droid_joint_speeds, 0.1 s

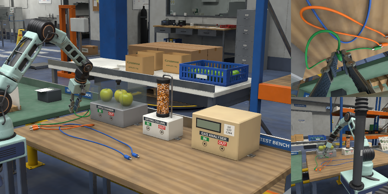R joints 4 35 15 94 22 47 -88, 568 188 97, 5 43 -90, -99 14 1, 14. Torso joints 286. Base. Camera -739 -1525 651, 72 66 -22, 67 -74 0

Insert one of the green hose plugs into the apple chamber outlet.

[-0.02, -0.28, -0.20, 0.46, 0.25, -0.60, 0.66, 1.00, 0.000, 0.000, 0.000, 0.00]
